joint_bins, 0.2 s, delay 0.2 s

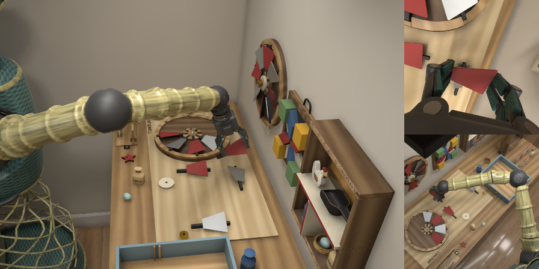R joints 130 39 40 93 -76 -55 -37, 880 -313 121, 35 -5 -94, 92 -18 35, 80. Torso joints 492. Camera 304 -1478 1065, 29 77 -57, 94 -33 4

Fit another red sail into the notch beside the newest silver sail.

122 114 136 124 135 127 136 170 129
